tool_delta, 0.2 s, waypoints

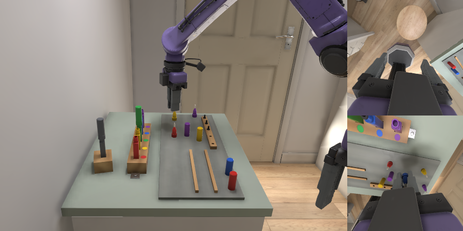R 9 326 826, 0 100 1, -40 -1 92, 17. L 257 256 259, 0 100 0, -58 0 82, 94. Camera 421, 1 40 92, 100 -3 0

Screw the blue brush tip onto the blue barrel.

R558482471501500483484 L500500500
